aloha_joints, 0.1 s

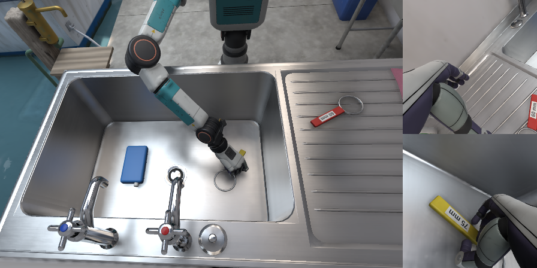R joints 90 24 -122 79 70 -16 13, 604 -25 -3, 11 -6 -99, 51 86 1, 15, tips 17 24 104, 17 72 105, 7 37 87, -9 31 79, -18 32 70. L joints 111 56 -61 87 83 -95 18, 586 316 520, 0 0 -100, -98 20 0, 93, tips 15 10 122, 21 -103 119, 4 -105 123, -13 -106 119, -28 -102 98. Torso joints 270. Camera 946 -63 886, -49 -9 -87, -4 100 -8
[1.944, 0.978, -1.066, 1.515, 1.444, -1.655, 0.314, 1.00, 0.015, 0.010, 0.122, 0.021, -0.103, 0.119, 0.004, -0.105, 0.123, -0.013, -0.106, 0.119, -0.028, -0.102, 0.098, 1.563, 0.414, -2.136, 1.375, 1.218, -0.285, 0.221, 0.16, 0.017, 0.024, 0.104, 0.017, 0.072, 0.105, 0.007, 0.037, 0.087, -0.009, 0.031, 0.079, -0.018, 0.032, 0.070, 0.270]

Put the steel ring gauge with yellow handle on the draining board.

[1.944, 0.978, -1.066, 1.514, 1.444, -1.655, 0.314, 1.00, 0.015, 0.010, 0.122, 0.021, -0.103, 0.119, 0.004, -0.105, 0.123, -0.013, -0.106, 0.119, -0.028, -0.102, 0.098, 1.562, 0.412, -2.138, 1.374, 1.220, -0.288, 0.219, 0.11, 0.017, 0.027, 0.104, 0.017, 0.067, 0.105, 0.007, 0.037, 0.087, -0.009, 0.031, 0.078, -0.018, 0.032, 0.071, 0.270]
